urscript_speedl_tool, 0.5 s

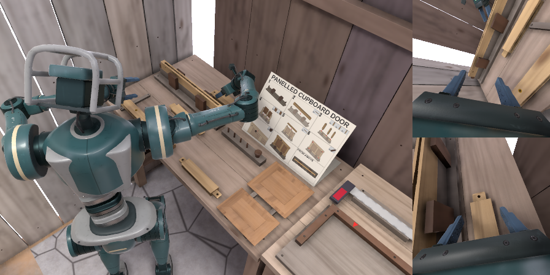R 98 1105 1264, -41 79 47, 75 0 66, 82. L -307 978 1144, 65 40 65, -19 91 -37, 67. Base. Camera 1170, 1 75 66, 100 -1 0

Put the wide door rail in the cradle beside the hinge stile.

speedl(in_tool([-0.049, 0.002, 0.061, 0.00, 0.00, 0.00]), a=5) # right
rq_move(65) # right
speedl(in_tool([0.000, 0.000, 0.000, 0.00, 0.00, 0.00]), a=5) # left
rq_move(100) # left
set_base([0.000, 0.000, 0.000])
